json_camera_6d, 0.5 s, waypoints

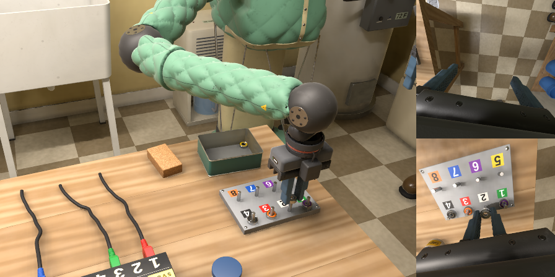R 170 115 870, -4 81 59, 92 -20 33, 21. L 494 -129 951, -4 81 59, 97 -12 23, 110. Camera 655, 4 -81 -59
{"right": {"position": [0.170, 0.115, 0.870], "rotation": [-0.386, -0.558, 0.735, 0.922, -0.197, 0.334], "gripper": 0.021}, "left": {"position": [0.494, -0.129, 0.951], "rotation": [-0.257, -0.579, 0.774, 0.965, -0.121, 0.231], "gripper": 0.110}}

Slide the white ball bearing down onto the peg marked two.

{"right": {"position": [0.170, 0.121, 0.874], "rotation": [-0.379, -0.559, 0.738, 0.925, -0.198, 0.325], "gripper": 0.010}, "left": {"position": [0.494, -0.129, 0.951], "rotation": [-0.257, -0.578, 0.774, 0.966, -0.120, 0.231], "gripper": 0.110}}
